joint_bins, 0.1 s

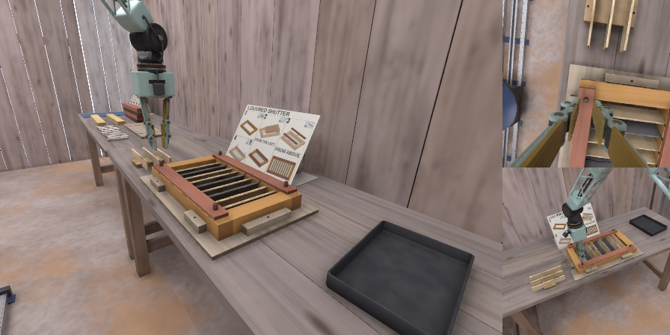R joints -23 47 91 0 43 -67, 813 336 151, 0 0 -100, 100 0 0, 28. Torso joints 195. Camera 526 -575 388, 58 74 -34, 79 -61 3

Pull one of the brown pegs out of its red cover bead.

128 131 129 128 124 128 40 128
